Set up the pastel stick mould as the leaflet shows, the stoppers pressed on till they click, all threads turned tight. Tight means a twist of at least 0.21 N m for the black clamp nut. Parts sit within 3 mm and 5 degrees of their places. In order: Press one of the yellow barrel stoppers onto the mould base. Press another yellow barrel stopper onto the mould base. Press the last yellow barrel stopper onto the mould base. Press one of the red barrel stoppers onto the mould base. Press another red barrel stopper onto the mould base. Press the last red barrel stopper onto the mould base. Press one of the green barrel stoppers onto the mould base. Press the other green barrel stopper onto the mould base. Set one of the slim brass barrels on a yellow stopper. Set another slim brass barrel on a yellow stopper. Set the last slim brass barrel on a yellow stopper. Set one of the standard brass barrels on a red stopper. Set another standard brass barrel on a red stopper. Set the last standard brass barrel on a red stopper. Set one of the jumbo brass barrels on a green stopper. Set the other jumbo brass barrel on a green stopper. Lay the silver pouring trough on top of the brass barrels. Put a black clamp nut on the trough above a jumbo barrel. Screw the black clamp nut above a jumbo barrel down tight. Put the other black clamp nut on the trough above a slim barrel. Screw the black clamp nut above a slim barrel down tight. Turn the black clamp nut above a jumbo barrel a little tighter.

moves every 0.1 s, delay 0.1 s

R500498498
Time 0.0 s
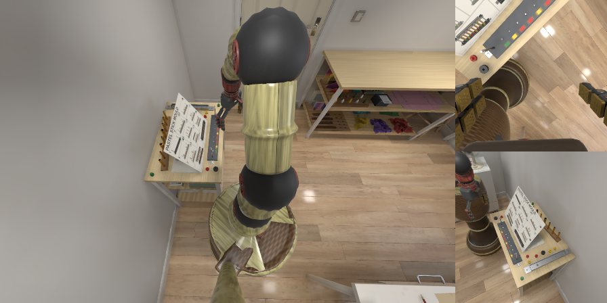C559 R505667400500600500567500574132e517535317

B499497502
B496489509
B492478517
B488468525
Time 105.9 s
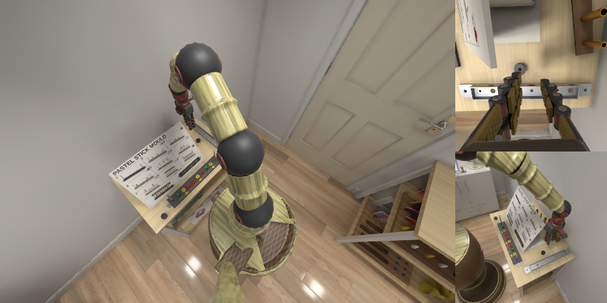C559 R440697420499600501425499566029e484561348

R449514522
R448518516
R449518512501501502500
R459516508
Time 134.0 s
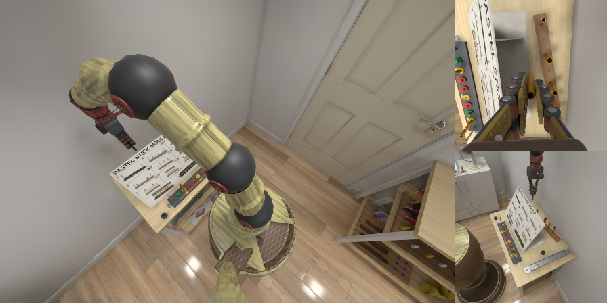C559 R384662364499600500426499567010e466550316

R539463496
R547477492
R550500488
R548517489
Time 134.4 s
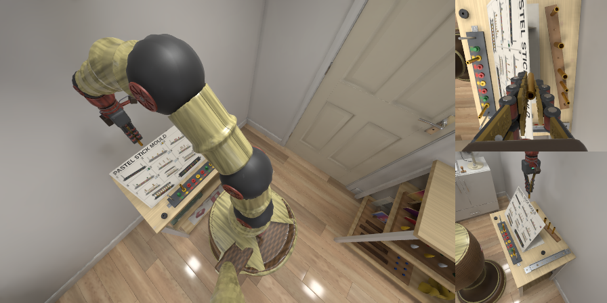C559 R400650362499600501426499567010e480540310

R543533490
R539539492
R538541492
R538540491
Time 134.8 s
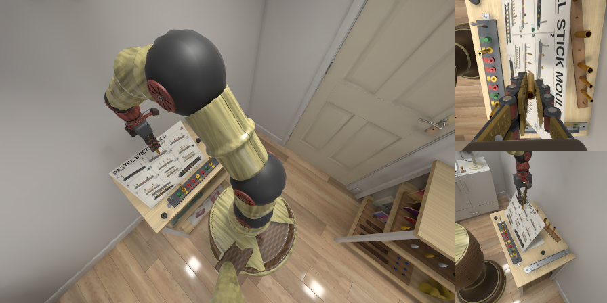C559 R416664358500600500426500567010e488537307

R539539491
R539540492
R538540492
R537541492
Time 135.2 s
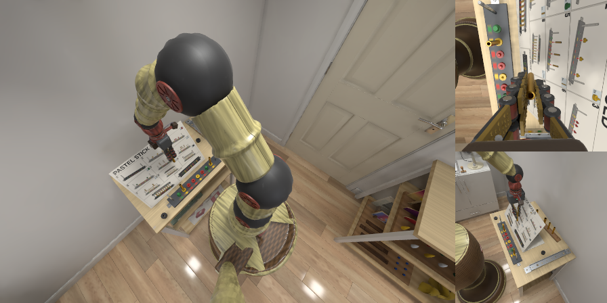C559 R431681355499600500426499567010e490538308

R537541492
R538541492
R537540492
R535538493
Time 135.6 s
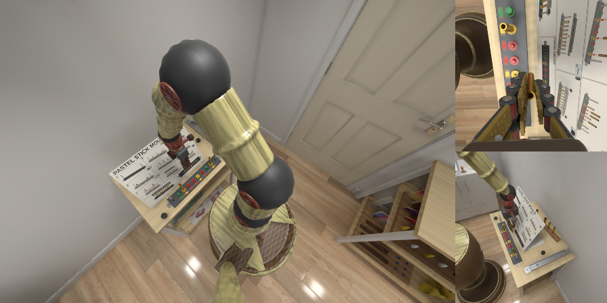C559 R446699351500600500426500567010e489542312

R526530495
R518521496
R509509498
hold
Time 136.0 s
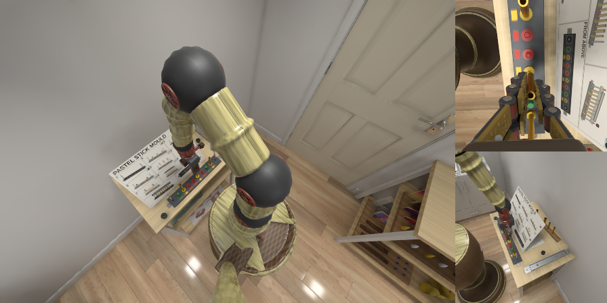C559 R455711349500600500426500567010e487547318

R501498500
hold
hold
R501500500499499501500
R501501500498499502500
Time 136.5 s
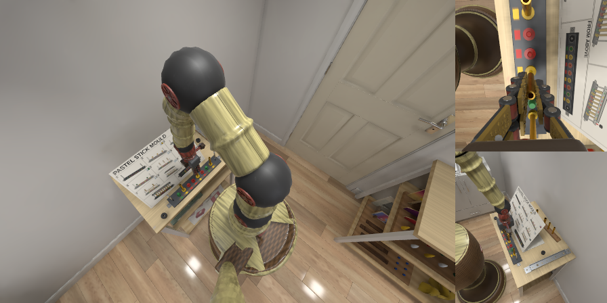C559 R455712349500600500426500567010e487548318

R501503500
R501504500
R501508499
R501511499
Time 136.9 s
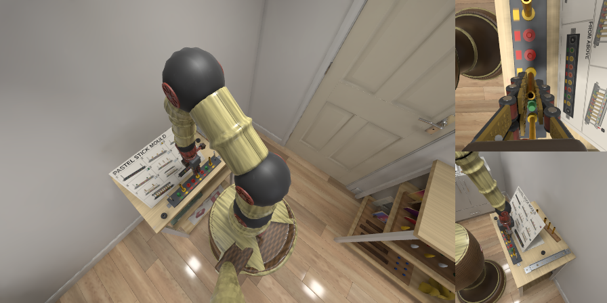C559 R455713349498600499425500567010e486549320

R501509500
hold
hold
R502500500500500500518
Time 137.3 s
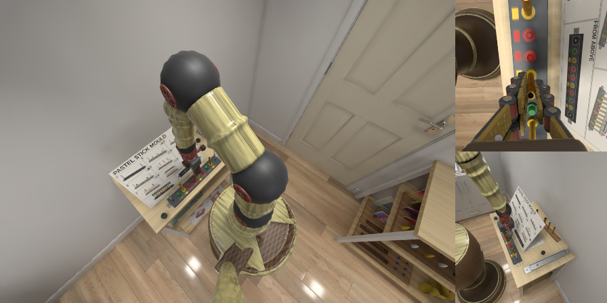C559 R455717349499600498425500567010e485551322

hold
hold
hold
hold
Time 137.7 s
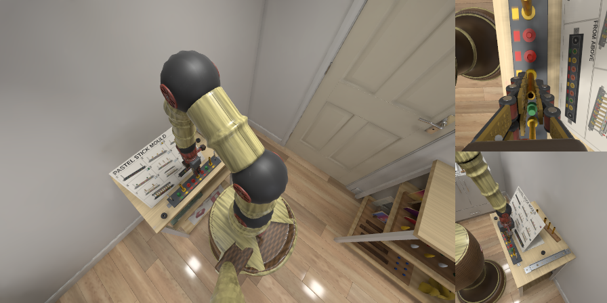C559 R455717349499600498425500566011e484551322

hold
R501498499
hold
R501496500
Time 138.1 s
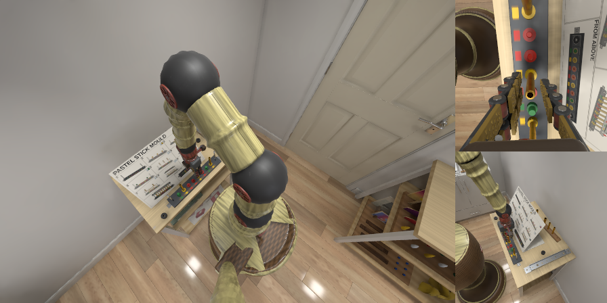C559 R456717349499600498425500567028e484551322

R501487500
R501475500
R501465501
R502463504500501500504
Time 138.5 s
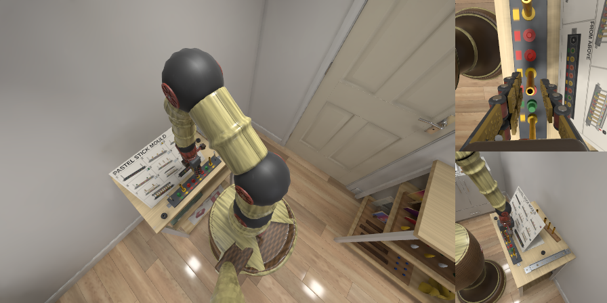C559 R456712349499600499425500566028e487548319

R505472518500501500500
R508482535
R510488549
R511489555
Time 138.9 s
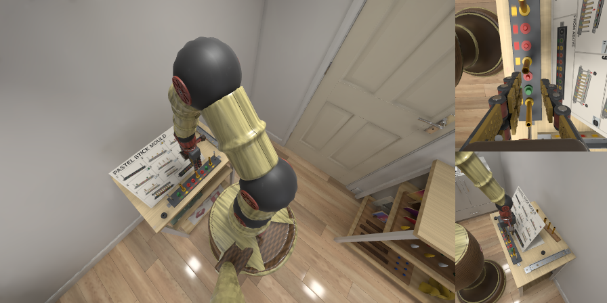C559 R457701357498600499426499567030e494543317

R512489556
R512488556
R508489557
R501491557502500499500
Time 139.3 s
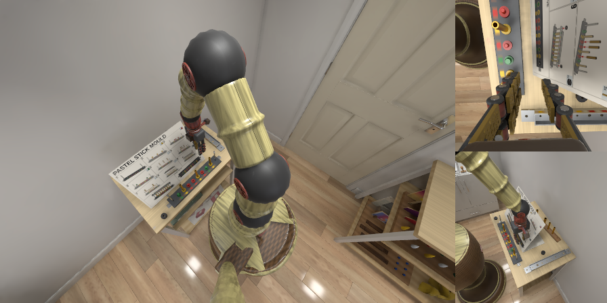C559 R461696378498600498426500567032e496545325

R489496555
R477500552501499499500
R468503548501498499500
R463503545501498500500
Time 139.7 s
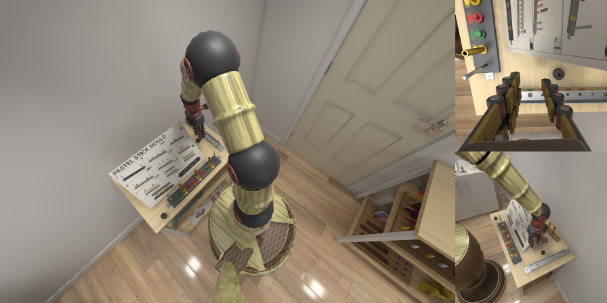C559 R457695401499600498425500567032e493551337

R460504540502498500500
R457505536
R453507528
R449509521
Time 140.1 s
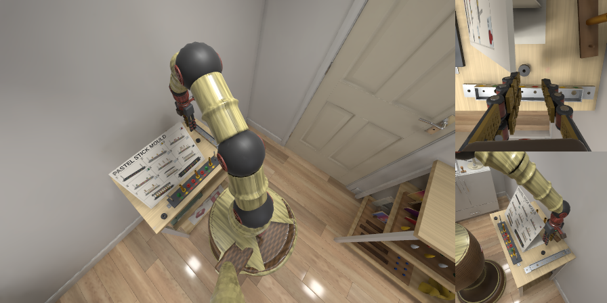C559 R442697418500600499424501565032e483562348

R446512508
R445514498501501501500
R445514491
R448514488501502500500
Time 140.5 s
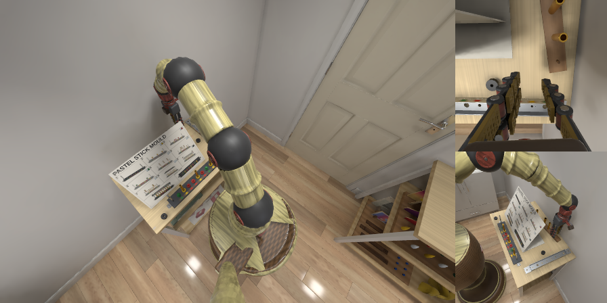C560 R420702423500600499424501565032e471573353

R459513489
R471509493501501501500
R487504496
hold
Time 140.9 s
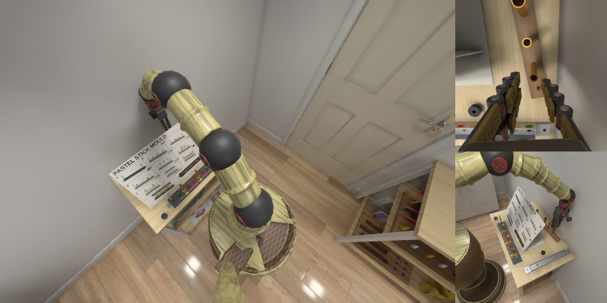C559 R403708420501600500425501566032e462582353

hold
hold
hold
hold
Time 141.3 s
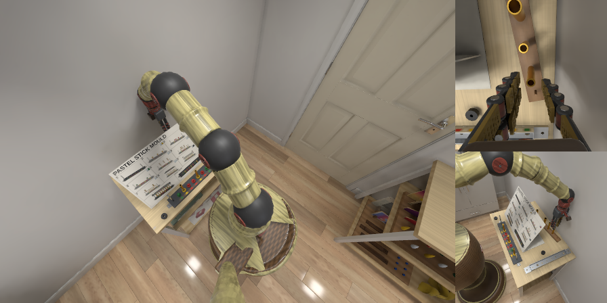C559 R402708420500600500425500566032e461582353

R500509499
R500520498
R501527498
R501523500
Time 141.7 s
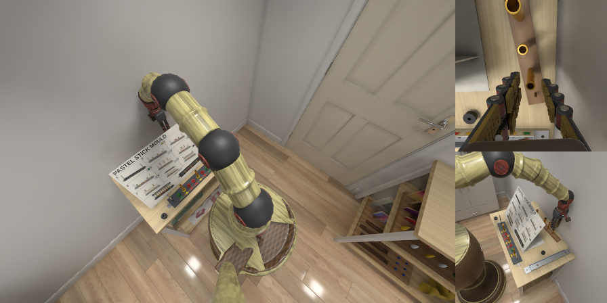C559 R401712420500600500425500566032e460585354

R501514500
hold
hold
R501497499500500500468
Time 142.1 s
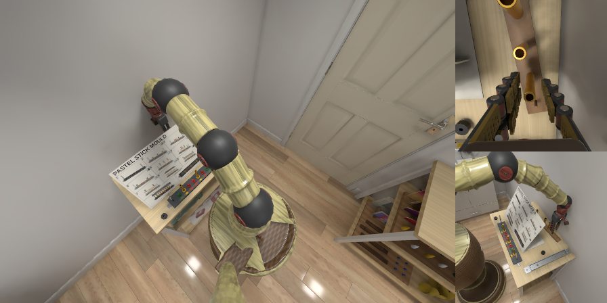C560 R402720419500600500425500567032e459589355

R501498499
hold
hold
hold
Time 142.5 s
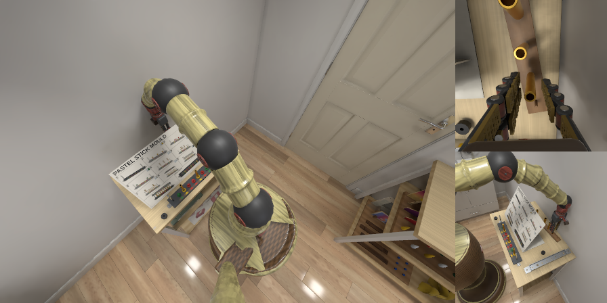C559 R401719420500600500425500567031e459589355

hold
hold
hold
hold
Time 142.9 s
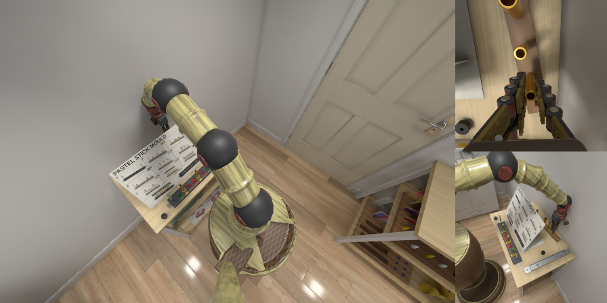C559 R401719420500600500425500566013e459589355

hold
R501497499
R501492499
R501486499
